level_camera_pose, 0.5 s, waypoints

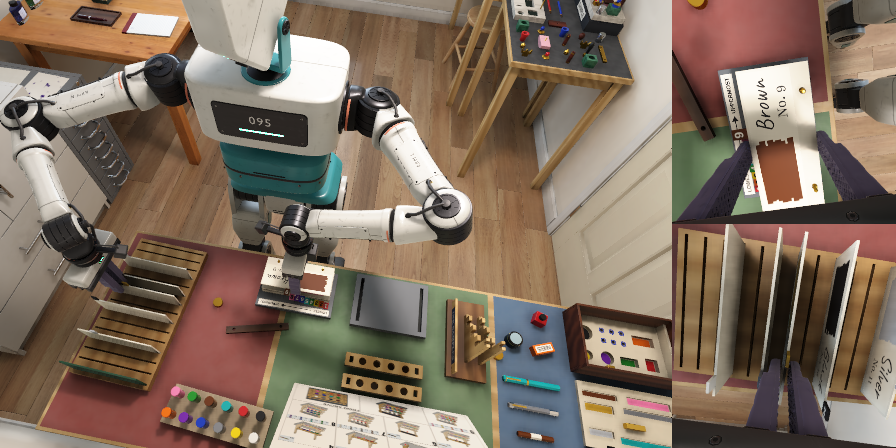R -492 956 393, 0 100 0, -21 0 -98, 10. L -43 957 432, 0 100 0, 17 0 99, 79. Base. Camera 1032, 5 85 53, 100 -5 0
R377739348500600500479500402010 L489739358500600500517500599079 B500500500

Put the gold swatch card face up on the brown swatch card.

R377739348500600500479500402000 L489745358500600500517500599093
